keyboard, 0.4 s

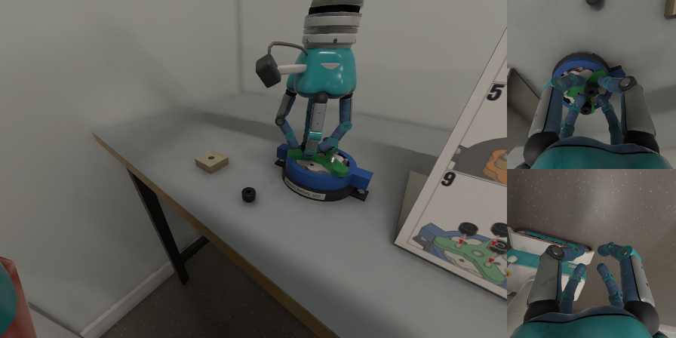R 208 563 -511, -1 100 -1, -87 -2 -49, 30, tips 0 -22 123, 21 0 123, 0 22 123, -21 0 123. L 87 131 263, 0 100 0, -98 0 20, 29, tips 0 22 123, 22 0 124, 0 -21 123, -21 0 123. Base. Head 34 34. Camera 1014, 0 57 82, 100 0 0

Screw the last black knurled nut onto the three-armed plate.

L> a3 r21 s2 q1 z12 thumb 0 6 1 index 6 0 0 middle 0 -6 0 ring -7 0 1
